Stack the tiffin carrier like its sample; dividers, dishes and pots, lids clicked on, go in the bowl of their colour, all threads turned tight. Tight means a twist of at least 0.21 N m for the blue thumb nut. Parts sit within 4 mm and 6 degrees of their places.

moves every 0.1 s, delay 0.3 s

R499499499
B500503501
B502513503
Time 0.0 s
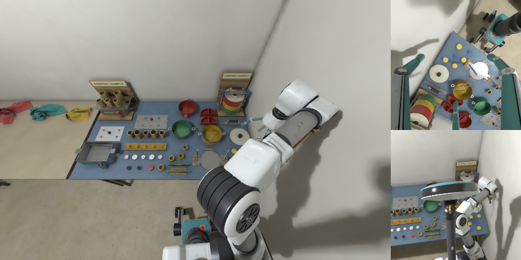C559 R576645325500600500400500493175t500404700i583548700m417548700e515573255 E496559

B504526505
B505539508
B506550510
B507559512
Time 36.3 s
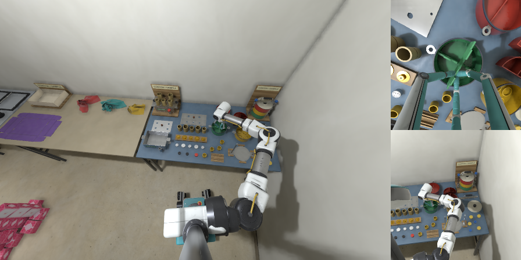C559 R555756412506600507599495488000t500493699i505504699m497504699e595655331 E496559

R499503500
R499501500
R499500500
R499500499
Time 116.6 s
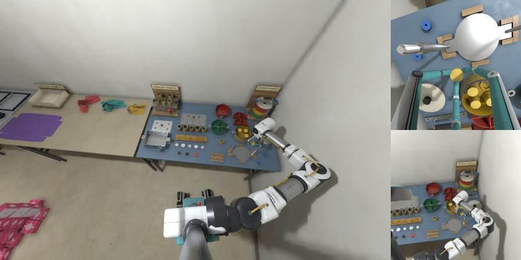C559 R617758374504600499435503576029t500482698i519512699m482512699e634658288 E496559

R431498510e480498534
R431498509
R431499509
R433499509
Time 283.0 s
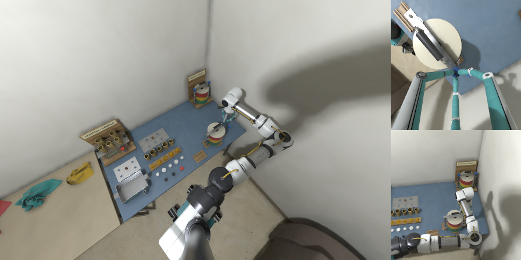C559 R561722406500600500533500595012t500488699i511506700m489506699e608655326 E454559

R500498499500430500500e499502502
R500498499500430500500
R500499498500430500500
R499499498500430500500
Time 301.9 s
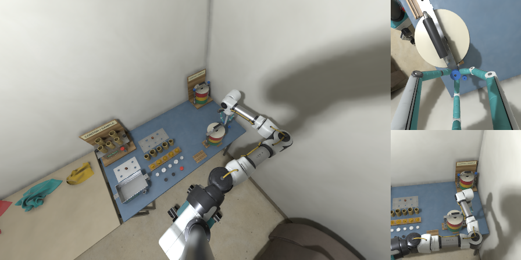C559 R560728406500600500533500594019t500482698i514507698m489510698e607655326 E454559

hold
Rt501529489i463488483m522461481
hold
Rt501522492i472489489m522472486
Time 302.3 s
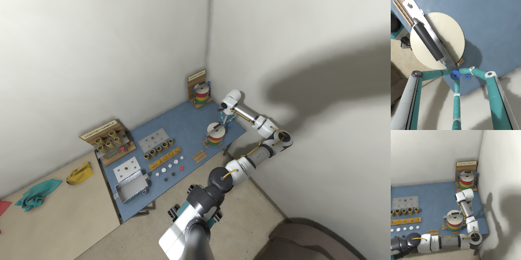C559 R560727405500600499543500590020t500482698i514507698m489510698e607655326 E454559

R498498499501498500500t500508498i490497497m507490497
R498498499501495500500t500499500i500501500m499500500
R498498499500494501500t500499500i501501500m498500500
R499498499500493500500t500498500i501501500m498500500
R500498498500481500500t500498500i502501500m499499500
R500499498500464500500t500496500i503502500m497500500e499502502
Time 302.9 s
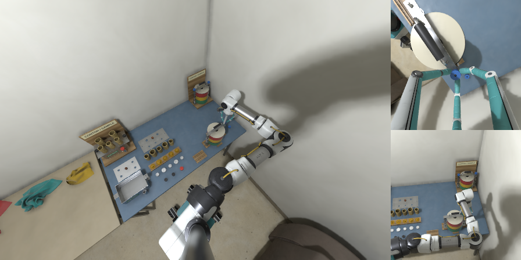C559 R560727406500600500540500592023t500480698i516508699m488512699e607655326 E454559

R500499498500451500500t500498500
R500499499500448500500t500501500
R500499499500463500500t500500501i502502500m496501500
R499498499500480500500t500498500i502502500m495501500
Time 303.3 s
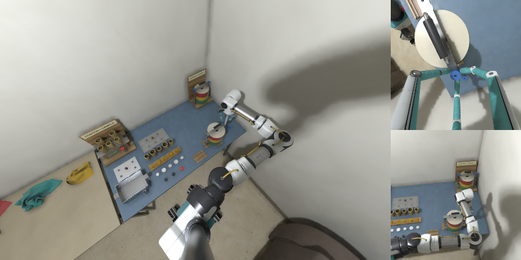C559 R560727406500600500514500599029t500477698i518509699m485512699e608655326 E454559

Rt500498501i502502501
Rt500498501m497500501
R500499498
Rt500503500i498499500m501498500
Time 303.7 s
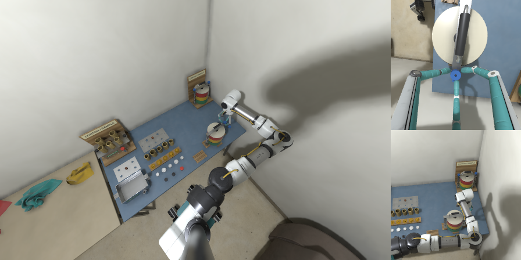C559 R560727406500600500473500596035t500476699i521512699m480513699e608655326 E454559

R501499498t500506500i495497500m505497500
R501499499500501500500t500506500m505497500
Rt500505500i495498500m504497500
Rt500505498i495497498m505497498
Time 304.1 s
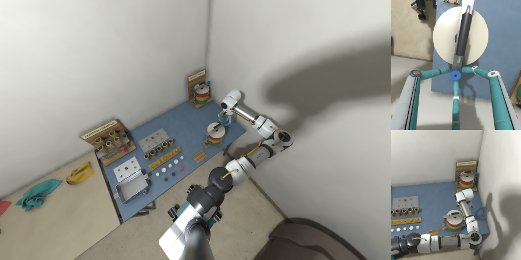C559 R560727406500600500473500596032t500478700i519511700m480512700e608655326 E454559

R500498499500501500500t500514495i483490493m517490493
R500498499500502500500t500521492i474485489m524486489
R500498499500508500500t500517494i479488491m518490493
R499498499501515500500i478487491e499504502
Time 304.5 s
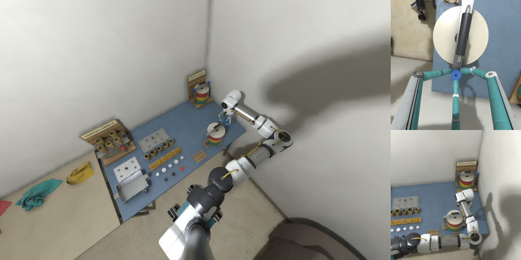C559 R561727406500600500474500597022t500482699i516509699m486508698e608655326 E454559

R499498499501521500500
R499498499501523500500t500519493i473486489m520487491
R499498499500517500500t500522492i469486487m521484490
Rt500524491i465486485m522482489
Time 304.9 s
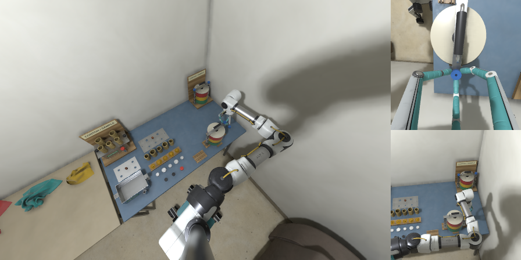C559 R561727406500600500488500599021t500483699i517507699m488509698e608656326 E454559

Ri465488485m521481489
Rm521480488
Rt500523491i467490486
R499497499500502500500m520479489
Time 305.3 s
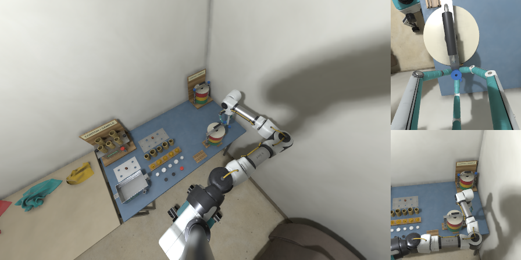C559 R561727406500600500502500600021t500483699i517506699m489510698e608656326 E454559

R499497499500508500500i466490486m521478488
R499497500500516500500t500524491i464489485m523477487
R500498500500522500500t501525491i463490484m524476486
R500498499501524500500
R500498499501517500500t501524491i464494485m522474486
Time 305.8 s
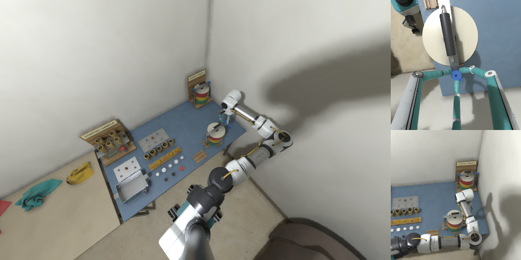C559 R561727406500600499510501600020t500483698i516505699m488510698e608655326 E454559

Rt501523492i464497486m520472487
R500498499500503500500t501521492i464499486m518471487
Ri464500487m517470488
Rt501521493i465501487m516470488
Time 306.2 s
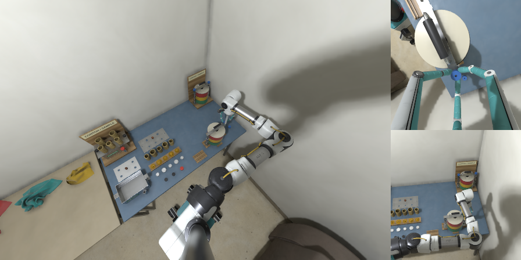C559 R561727406500600500530500595020t500484698i517503698m490512698e608655326 E454559

Rt501516495i475495491m517482491
R500498499500497500500t500505499i491500498m505492498
R499498499500494500500t500499500i501500500m499500500
R499498499500494500500t500499500i501501500
R499498499500494500500t500499500i501502500m498500500
R500498498500481500500t500498500i501502500m498500500e499504502
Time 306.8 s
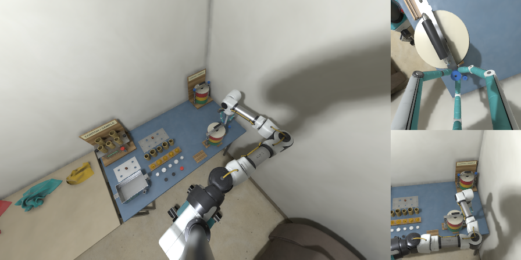C559 R561727406500600500529500596022t500483699i517503699m489513698e608655326 E454559

R500498498500464500500t500495500i504504500m495502500
R500499498500451500500t500494500i503506500m494500500
R499499498500449500500t500497501i502506501m494499501
R499499499500463500500t500499501
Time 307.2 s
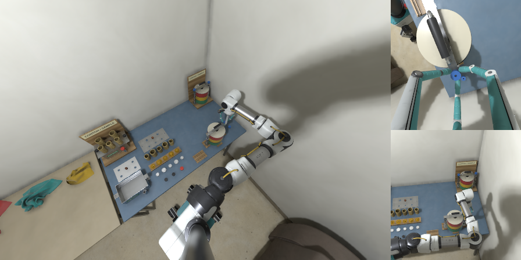C559 R561727406500600500514500599027t500480699i519505699m486514699e608656326 E454559

R499498499500480500500i500502500m497499500
R500498499t500499500
Ri500501500m499500500
hold
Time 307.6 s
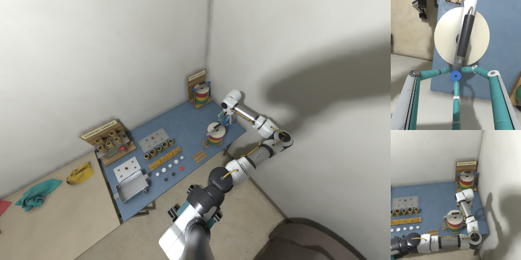C559 R561727406500600500463500593036t500475700i522511700m479513699e608655326 E454559

Rt500503500i498499500m501499500
Rt500505500i496498500m504498500
Rt500505500i496498500
Rt500505500i496498500m504498500
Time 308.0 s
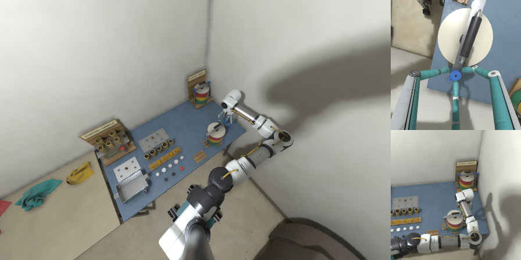C559 R561727406500600500460500592037t500475700i521512699m478513699e608655326 E454559

R499499498500501500500t500504500i496498500m504498500
Rt500501500i499499500m500499500
R500499498500502500500t500509497i489493496m510494497
R500499499500508500500t500517494i479487491m520488492e499504502
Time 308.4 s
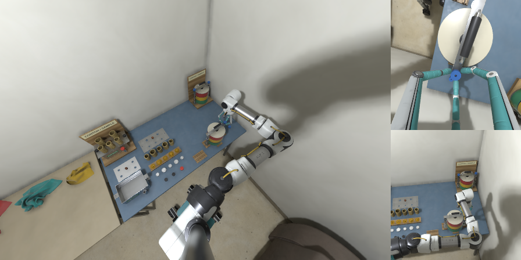C559 R561727406500600500460500592026t500481700i517511700m483510699e608655326 E454559

R500499499500515500500t500515495i482487492m518490493
R499498499500521500500t500516494i483486492m519489492
R499498498500522500500i483488493m517489493
R498498498501517500500t500517494i480488492m517487493
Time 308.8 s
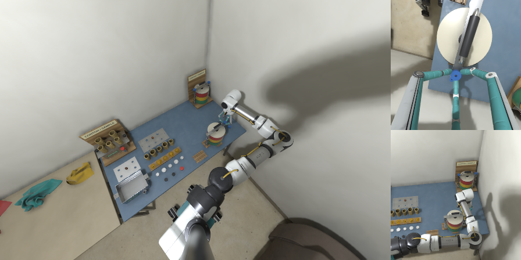C559 R561727406500600500468501595021t500483699i514509699m485509698e608656326 E454559

R498498498t500520492i474487489m520483490
Rt500524491i468486486m523480488
Rt500525490i467485485m523478487
Rt500526490i465484484m525477486
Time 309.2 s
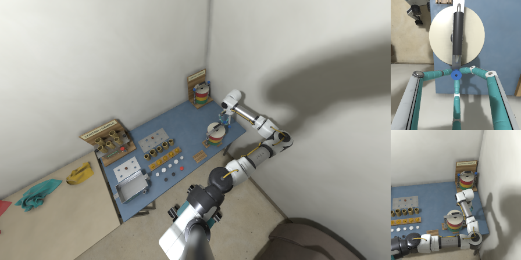C559 R561727406500600500488500599021t500483698i517507699m488511698e608655326 E454559

R498498499500501500500i465485484
R498498499500508500500i464485484m525476486
R498498499500516500500
R498498499500523500500i464486484m524475486
R499498499500524500500
R500498499500517500500t500524490i468490486m523474485
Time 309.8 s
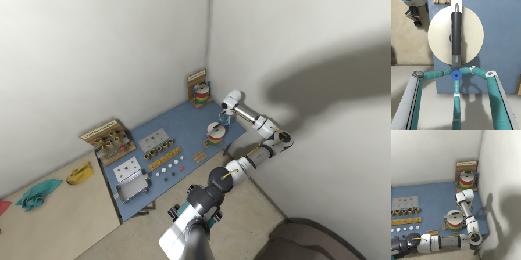C559 R561727406500600500493500600021t500484698i516507699m488511698e608655326 E454559

R500498499500509500500t500523491i468494487m521473486
Rt500522492i468496488m519471487
Rt500523491i466496487m519470486
Rm519469486
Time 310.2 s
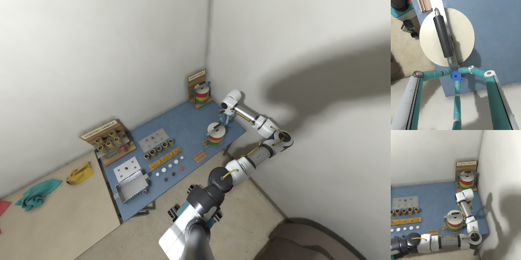C559 R561727406500600500516500599020t500484698i516504698m489512698e608655326 E454559

R500498499500502500500
R500498499500508500500i465497486m519467485e499504502
R500498498500515500500
R500498498500514500500t501524491i464499486m519465484
hold
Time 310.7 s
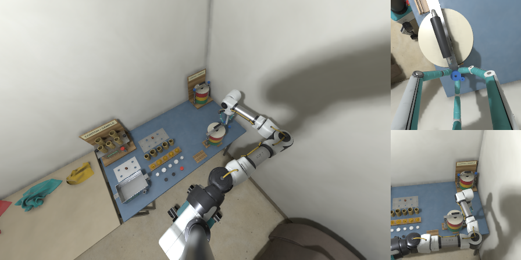C559 R561727406500600500518500598020t500484698i515504698m488512698e608655326 E454559

Rt501524491i463501486m519463484
hold
Rt501524491i463503487m518463484
Rt501518494i474496491m519475489
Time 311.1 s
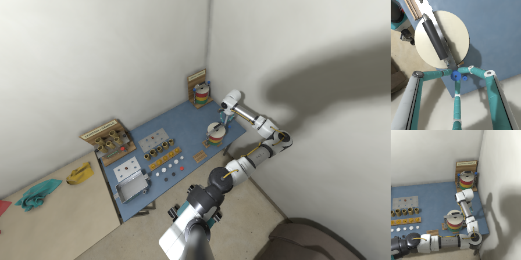C559 R561727406500600499530500595020t500484698i515503698m488512698e608656326 E454559

R501498499501496500500t500506498i490500497m506491497
R500498499501491500500t500499500i500501500m499500500
R500498499500491500500t500499500i500502500m498500500
R500497499t500499500i501502500m498500500
R500493499t500498500i501502500m498500500
R500488498t500494500i505505500m494502500
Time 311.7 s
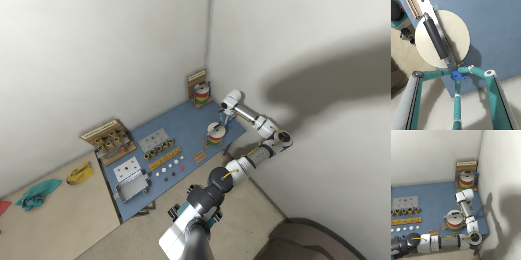C559 R561727406500600500524500597023t500482698i517503698m487514698e608656326 E454559

R499480498t500492501i506508501m492502501
R499476498t500494501i504507501m493500501
R499476499
R499480499m498499500
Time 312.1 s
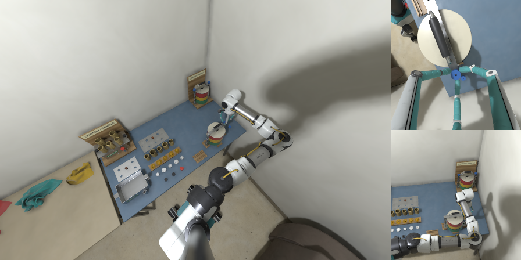C559 R561725406500600499522500598033t500477698i521507699m483515699e608655326 E454559

Ri500501500
R500493498
hold
hold
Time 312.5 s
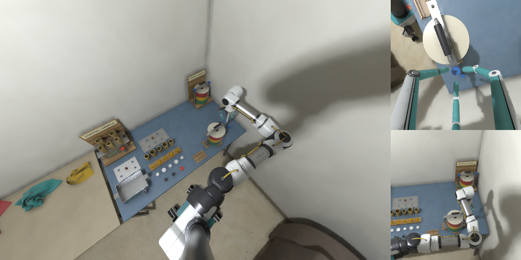C559 R561718406500600500522500598041t500473699i524513699m477514699e607655327 E454559

hold
R507499505
R516499512e497502505
R530499523e495503508
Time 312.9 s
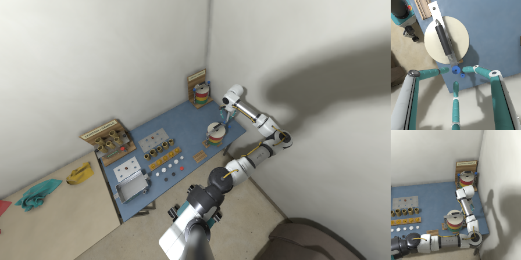C559 R561717406500600499522500598041t500473699i524513699m477514699e607655327 E454559

R538502530
R539516530
R532534525
R523550517
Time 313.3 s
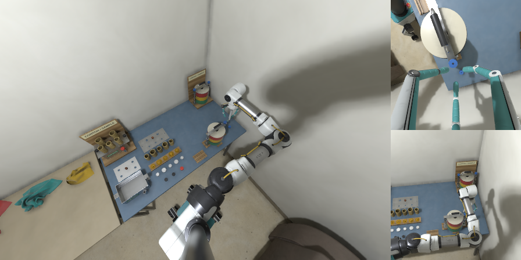C559 R569717413500600499522501598041t500473699i524513699m477514699e606656329 E454559

R516559511
R511563507e494504509
R509564506
R508562505
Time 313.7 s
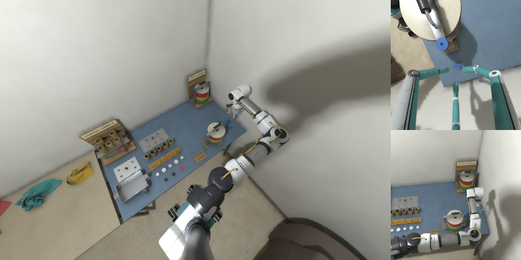C559 R578732420500600499522501598041t500473699i524513699m477514699e604655331 E454559

R508557505
R506545504
R505532502
R503517500
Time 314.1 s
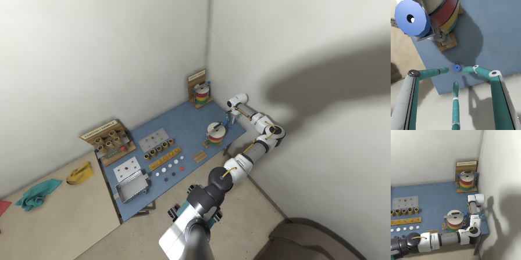C559 R581754423500600499522501598041t500473699i524513699m477514699e601656335 E454559

hold
hold
hold
hold
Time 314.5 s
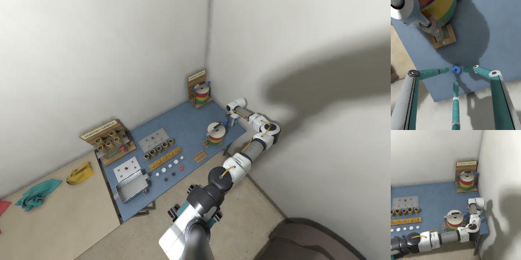C559 R583763423500600499522501598041t500473699i524513699m477514699e599657338 E454559

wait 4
R499505499
R499511499501499500500
R499518499
R499521498
R499520498
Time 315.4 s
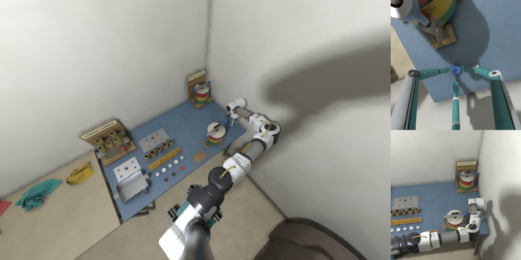C559 R583764424500600500522500598041t500473699i524513699m477514699e598657339 E454559

R500515498
R500508498
R500503498
hold
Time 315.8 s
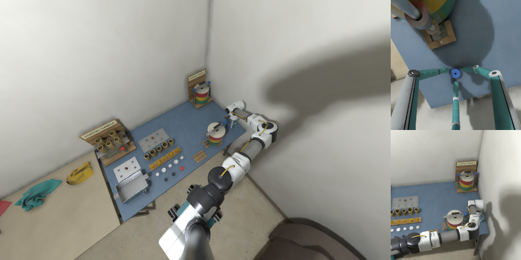C559 R582771424500600500521500598041t500473699i524513699m477514699e596657341 E454559

hold
hold
Rt500505500i496498500m504497500
Rt500509500m508495500
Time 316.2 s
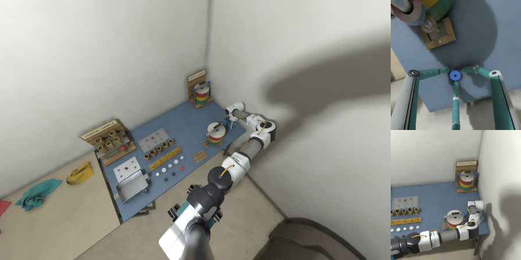C559 R583773424500600500521500598041t500473699i523513699m477514699e596657341 E454559

Rt500504500i496498500m504498500
Rt500504500i496498500m504498500
Ri496498500
Ri496498500
Rt500504498i495497498m506496498
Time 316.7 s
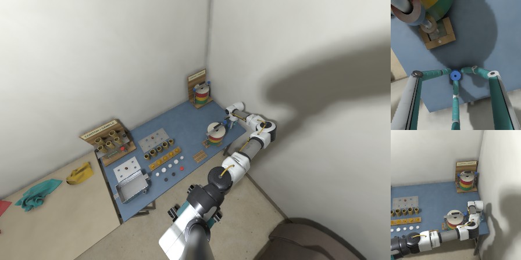C559 R583773424500600500521500598029t500480699i519511699m483510699e596657341 E454559

R499497498t500509497i489494496m513492496
R498489498t500513496i484491494m517490494
R496478498500498501500t500510497i488493496m514492495
R490463498500494501500t500510497
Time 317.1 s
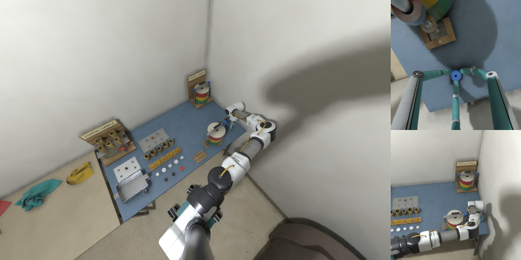C559 R583773424500600500521500598023t500482699i516509699m484509699e596657341 E454559

R483452498500490500500m513491495e508499492
R475443499500486500500e507500493
R472438499500484500500e504501495
R471436499500483500500t500511496i487492495m514490494e501501499
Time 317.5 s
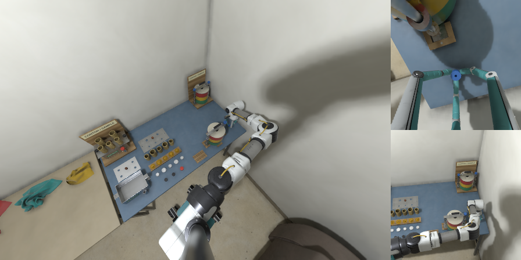C559 R580766424499600500517500599022t500483698i515509699m486509699e599656338 E454559

R472435498500483500500t500512497i486491495m515489494
R471435498500483500500
R471435499500483500500
R470436498499482500500
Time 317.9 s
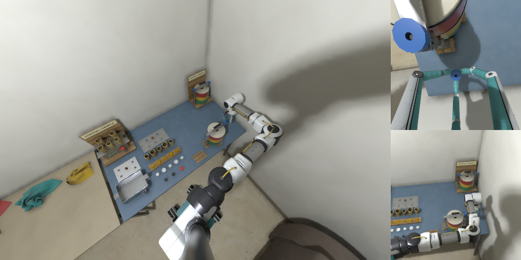C559 R571745424500600501499499600022t500483698i515509699m486509699e601657336 E454559

R468437496499480500500
R463443490499474500500
R457452482500467500500
R451467472500458500500
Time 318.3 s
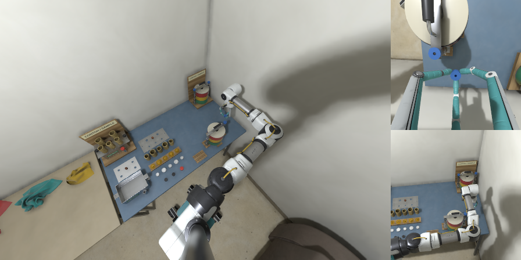C559 R561723424499600501478499598021t500483699i515509699m486509699e599656339 E454559

R448480464500452500500
R449492456500449500500e501502501
R452500449500449500500e504504497
R460506443500451500500t500512496m514488494
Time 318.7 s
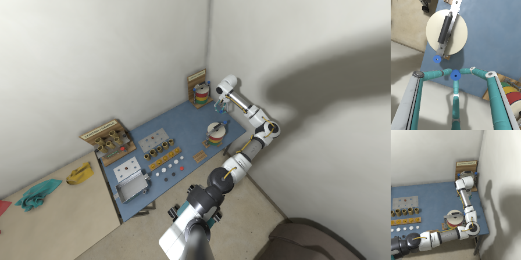C559 R547708418499600501441499581021t500483699i515509699m486509699e596655341 E454559

R468510439499454500500
R476513438499457500500
R482514440499462501500
R487512451499470501500
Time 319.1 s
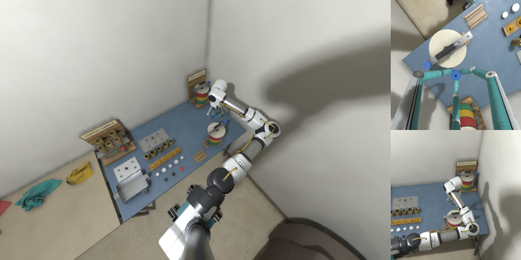C559 R531709401500600501406499533021t500483699i515509699m485508699e599656339 E454559

R491508464499479501500
R495504479499488500500
R497502490
hold
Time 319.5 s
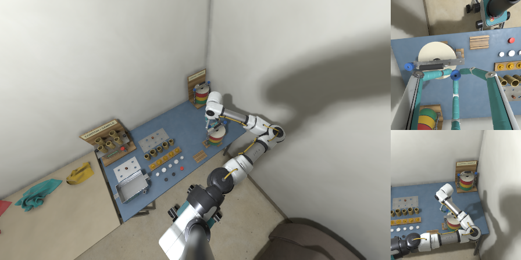C559 R525713382499600501400499490021t500483699i515509699m485508699e603656334 E454559

hold
Ri488491495
hold
hold
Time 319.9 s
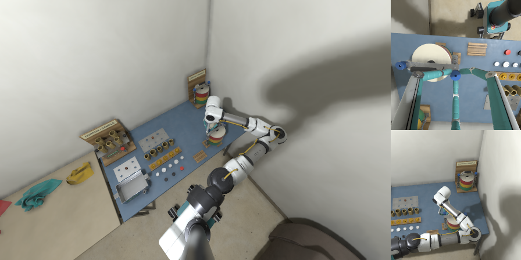C559 R524715379499600500401499483021t500483699i515509699m485508699e603656334 E454559

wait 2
R500505499e503504498
R501513499
R501520498
R501521498501500500500
